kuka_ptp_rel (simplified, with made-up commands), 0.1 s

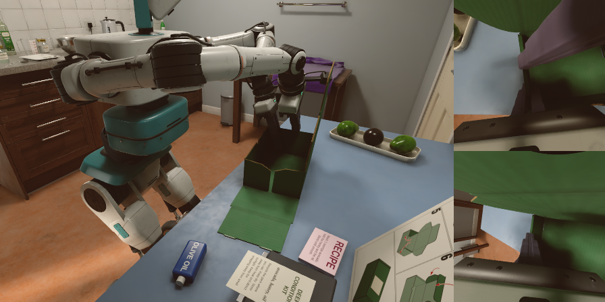R joints 103 10 -99 77 -68 56 -115, 514 121 107, 9 50 -86, 0 -87 -50, 0. L joints 105 36 -108 119 -105 74 -95, 467 126 32, 36 1 -93, 0 -100 -1, 9. Torso joints 258. Base. Camera 611 -674 438, -34 81 -48, 92 39 1

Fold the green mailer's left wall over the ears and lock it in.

R: PTP_REL {A1 -0.42, A2 -0.03, A3 -0.22, A4 0.03, A5 -0.30, A6 -0.37, A7 -0.02}
L: PTP_REL {A1 -0.04, A2 0.01, A3 -0.02, A4 -0.09, A5 0.01, A6 -0.05, A7 -0.09}
L: GRIP(6.5)
